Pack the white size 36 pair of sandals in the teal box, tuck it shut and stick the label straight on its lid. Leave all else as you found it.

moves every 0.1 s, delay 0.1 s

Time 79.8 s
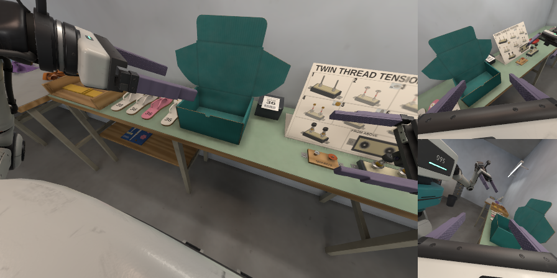C547 R567556299405507532528469591128e613580210 L479537327568550554559506420128e381557292 E523547

hold
B498500504
B493500515
B487500530
L498499499 B480499545
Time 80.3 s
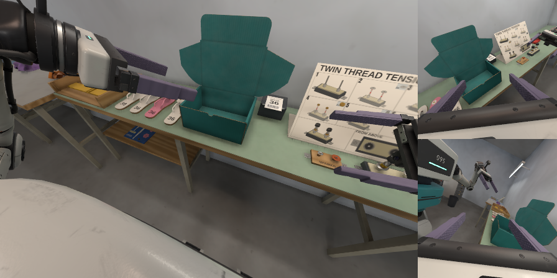C547 R567556299405507531528469591128e613580210 L479537327568550554559506420128e381557291 E523547

R498500500 B475499557
B471498565
L499500500 B469498569
B469498571
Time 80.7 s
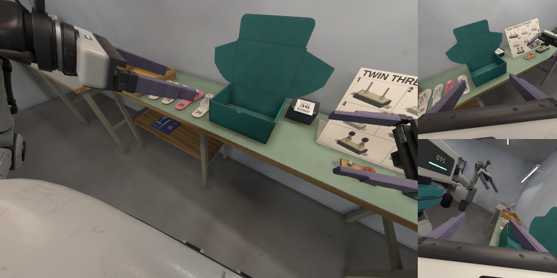C547 R566556299405507531528469591128e613580210 L479537327568550554559506420128e381558291 E523547

R500499501500500500500 B470498570
R500500501 B472498564
B475499555
B480499544
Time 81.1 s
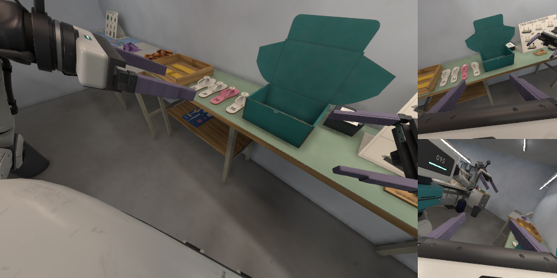C547 R566556299405507531528469591128e613580210 L479537327568550554559506420128e384558295 E523547

R501500500 B487499531
R502500500 L502501501 B494500516
L502501501 B502500509
R501501500 B511500517
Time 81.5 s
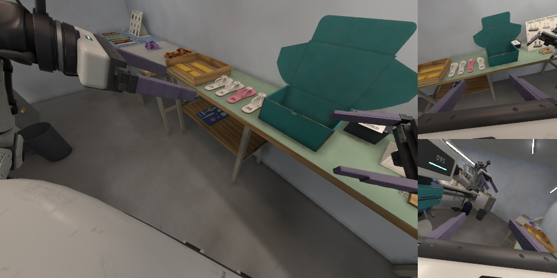C547 R567556299405507531528469591128e613580211 L479537327568550554559506420128e381558292 E523547

B521501534
B529502550
R499500502 B535502561
L499500500 B538502566
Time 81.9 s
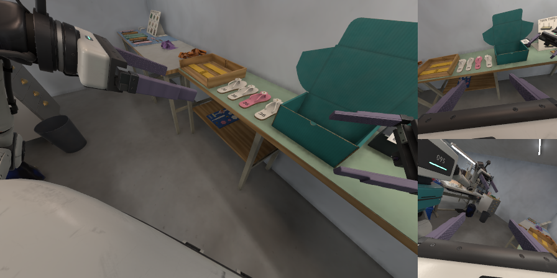C547 R567556299405507531528469591128e613580211 L479537327568550554559506420128e381558292 E523547

B537502565
B534502559
L500500500 B528501548
B519501534
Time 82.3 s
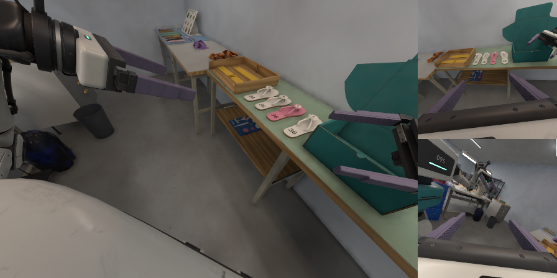C547 R567556299405507531528469591128e612580207 L479537327568550554559506420128e382558292 E523547

B509501517
R500499498 L501499498 B503500500
B503500485
L501500500 B506500473
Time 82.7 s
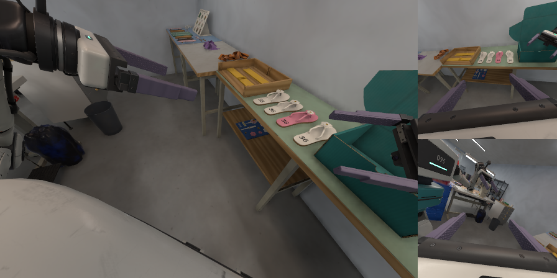C547 R567556299405507531528469591128e613580211 L479537327568550554559506420128e381557291 E523547

R501501500 B511500462
L501500501 B515499452
B517499443
R501500500 B519499435
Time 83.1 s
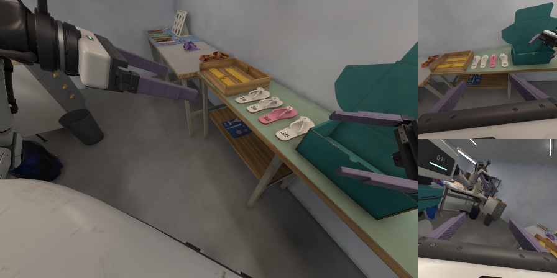C547 R567556298405507531528469591128e613580210 L479537327568550554559506420128e381557292 E523547

B520499430
R501500500500501500500 L501500500 B521498426
B522498424
B522498424
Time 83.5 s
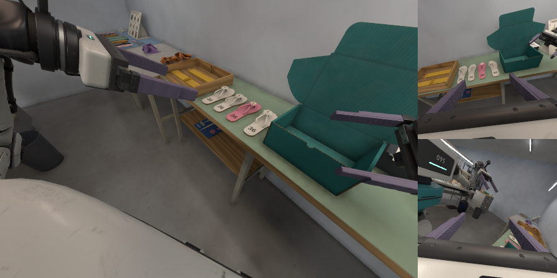C547 R567556298406507532529469591128e613580209 L480537327568550554559506420128e381557292 E523547

B521499426
B520499431
B518499438
B515499446
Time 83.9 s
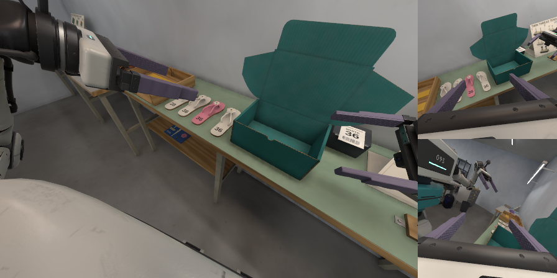C547 R567556298406507532529469591128e613580209 L480537327568550554559506420128e381557292 E523547

B513499455
R499500500500499500500 L499500499 B510500465
R499500501 B506500477
B502500490
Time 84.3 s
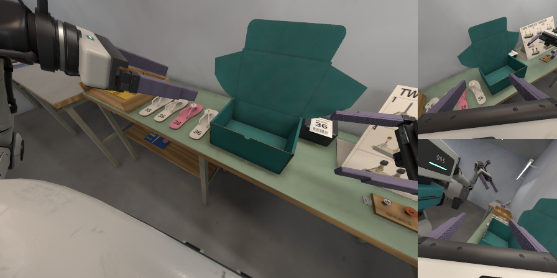C547 R567556298405507532528469591128e613580210 L479537327568550554559506420128e381557291 E523547

R499499500 L498499499
R499500500
hold
hold
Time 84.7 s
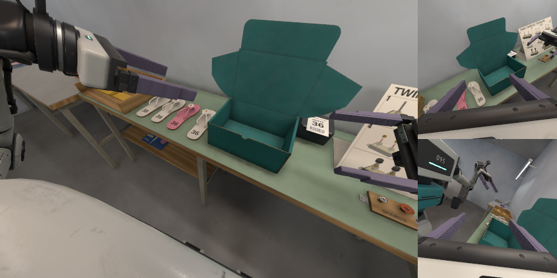C547 R567556299405507532528469591128e613580210 L479537327568550554559506420128e381557292 E523547

hold
E495497
E475484
E448467
E429455
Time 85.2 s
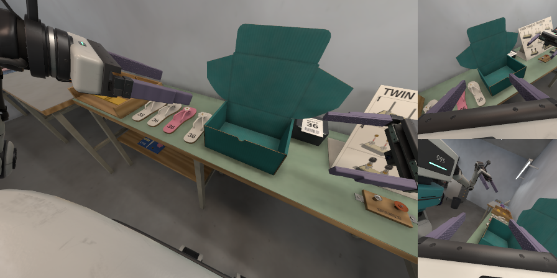C544 R560558304403507523520469593128e614582220 L470538325563550560566506425128e376559280 E518544

E430456
E452470
hold
hold
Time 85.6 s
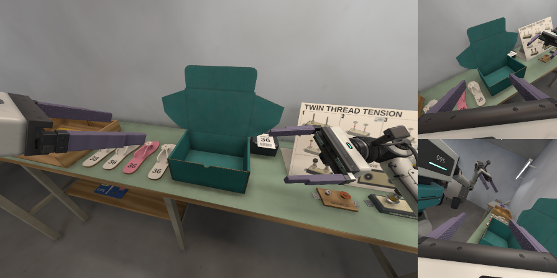C535 R539562315400507499497469595128e612586246 L447542314547550573582506443128e366563249 E504535

hold
hold
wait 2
R501499502497502496460 L499502507496499501460
R502498504493505492460 L497504515491497502460e494470505
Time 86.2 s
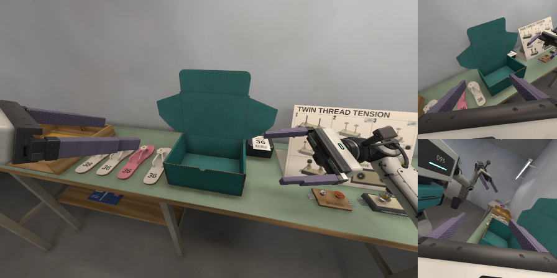C535 R539562316400507498496469595128e611586247 L446542313546550573583506444128e366563247 E504534

R503497506491507490460 L494507521487495502460e503476521
R504497507490508489500 L493511524485494503500e512491535
R505497509488510486460 L493519526483493504462
R506497510486513484472 L492529527479490506500
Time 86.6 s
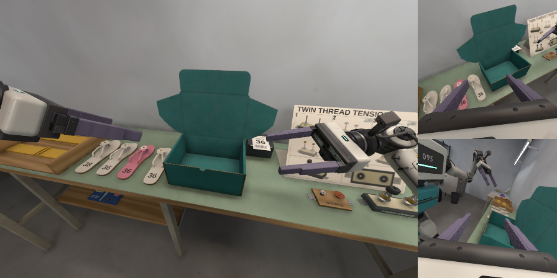C535 R540561318403524507503484599078e618576248 L444546323538566564587498450090e370554260 E504534

R507495511485516483500 L492537526477488508500e523489537
R508495511485518483500 L492542522477488509500e518482527
R509495511486519483500 L492544517477487509500e513481520
R509495511486520484500 L492546514478486509500e515482520
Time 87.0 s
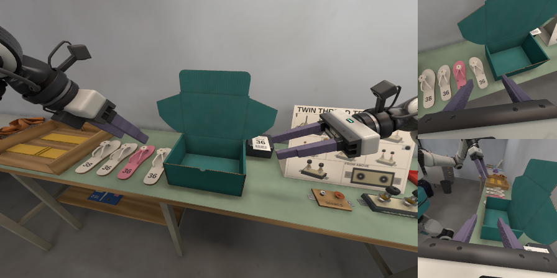C535 R543559323417551521526503597060e622564251 L441563334520589542594495467084e378548274 E504534

R510494511487521485500 L493546513482488509500e516491518
R510493510489522485500 L495547513488491506500e514505513
R509493510490523486500 L498549514494495503500e508514506
R509494510491523487500 L499550514e502518500
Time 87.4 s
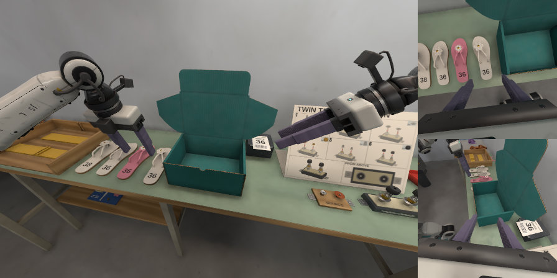C535 R547557328440573533557510582060e620553258 L438583340504598521599499483084e384548280 E504534

R509494509493521488500 L500544512
R509493508494520489500 L501536508501500500500
R508494506496517491500 L501526505
R506496505498514493500 L501518504
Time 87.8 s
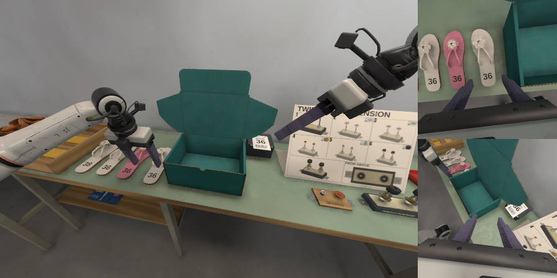C535 R551553332465585540581505559060e615544266 L438600344503598520599500484084e384554279 E504534

R505497504499511495500 L501510502
R503497503499508496500e495489505 L500504501
R502498502499505497500
hold
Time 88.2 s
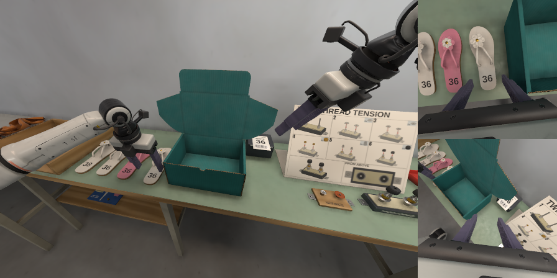C535 R553552333478588542589500546060e613540268 L438605345503598520599500484084e384555279 E504534

hold
hold
hold
L501511502
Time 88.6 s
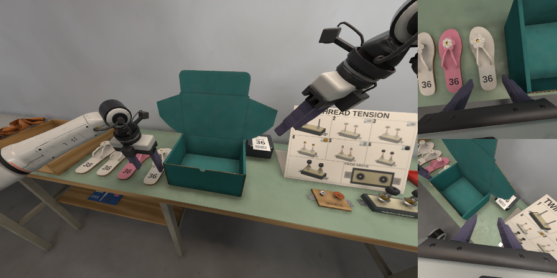C535 R554552333479588542589500545060e613540268 L438605345503598520599500484084e384555279 E504534

L501521504
L501525504
L501522504
L501518504
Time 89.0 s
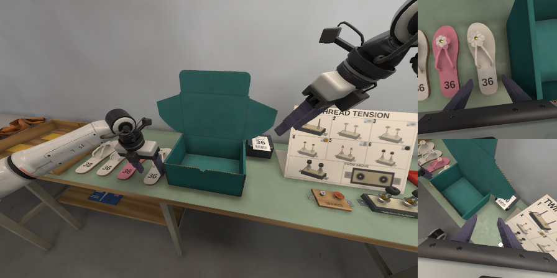C535 R554552333479588542589500545060e613540268 L439613347503598520599500484084e385558279 E504534

L501512503
L500506501
hold
hold
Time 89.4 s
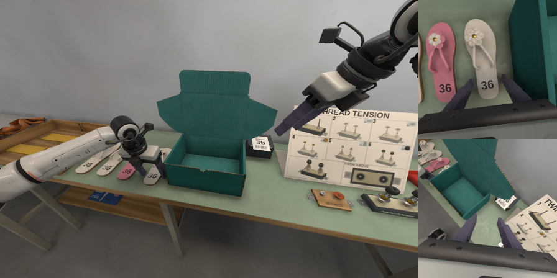C535 R553552333479588542589500545060e613540268 L439617347503598520599500484084e386560279 E504534

L500500500500500500460
L500500500500500500460
L500500500500500500460
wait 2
L500500500500500500460
L500500500500500500490
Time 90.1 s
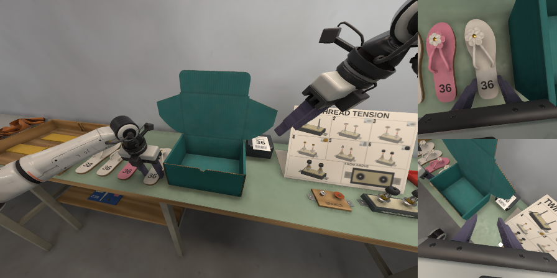C535 R554552333479588542589500545060e613540268 L439617348503598520599500484059e386560279 E504534

L500500500500500500490
L500500500500500500490
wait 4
L499495489
L497490476
L495484464
L494480456
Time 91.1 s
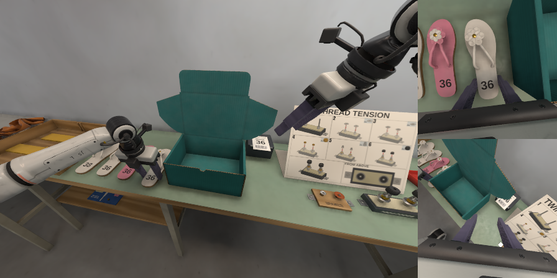C535 R553552333479588542589500545060e613540268 L438615340503598521599500484059e380558274 E504534

L494476452
L494474453
L494467458
L496459466
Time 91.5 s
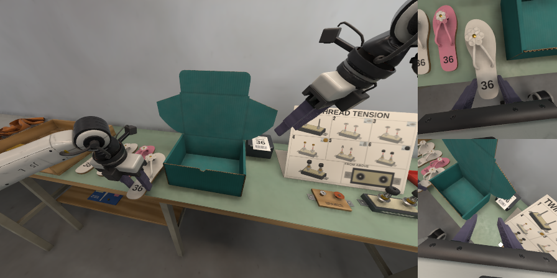C535 R553552333479588542589500545060e613540268 L435604320503598521599500484059e371553263 E504534

L500451478
L504449490499502500500
L514459507500509500500e512483521
L522471522502517501500e518485527
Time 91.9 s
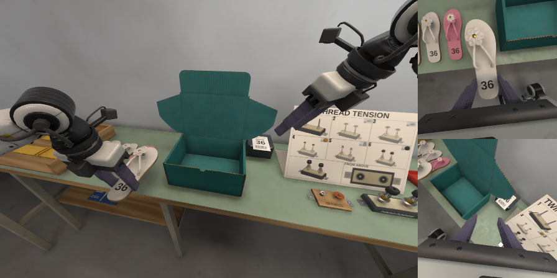C535 R554552333479588542589500545060e613540268 L435586312504598521598500483059e371548264 E504534

R500500500 L526482531503523502500e521490528
L527490533504527502500
L527495533505528502500
L527496533505527502500
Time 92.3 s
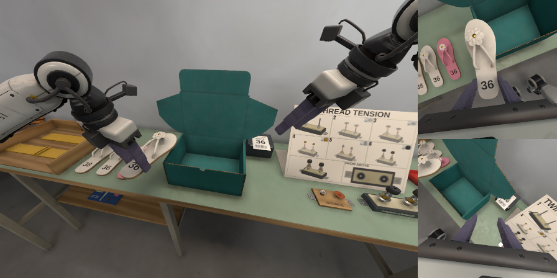C535 R553552333479588542589500545060e613540268 L445577324508598521588503452059e380543276 E504534

L528497533506527502500
L528498533506527502500
L528499533506527502500
L529499533507527502500
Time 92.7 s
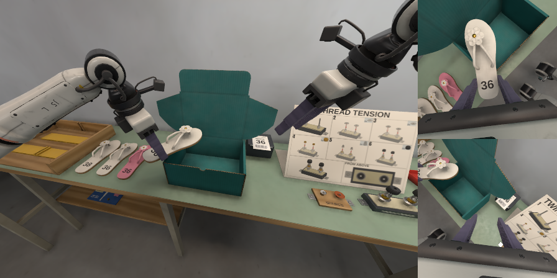C535 R553552333479588542589500545060e613540268 L459576339514596522556511418059e394542287 E504534

L528500532508527502500
L528501531508527502500
L527501530508525502500
L526501528507523502500
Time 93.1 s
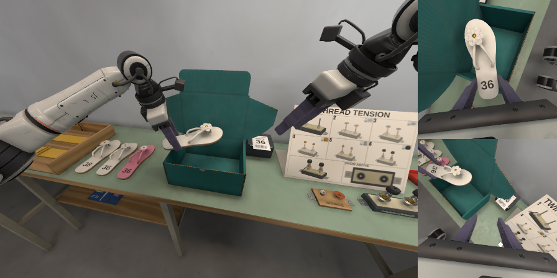C535 R553552333479588542589500545060e613540268 L471576353520595524518521404059e405541294 E504534

L522501525507520502500
L519501521506517501500
L515501517505514501500
L512501514505511501500
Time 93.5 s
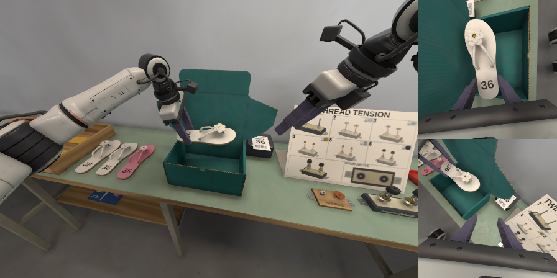C535 R553552333479588542589500545060e613540268 L481577363525594525489529405059e414540297 E504534

L508500510504508500500
L505500506502505500500
L503500502
hold
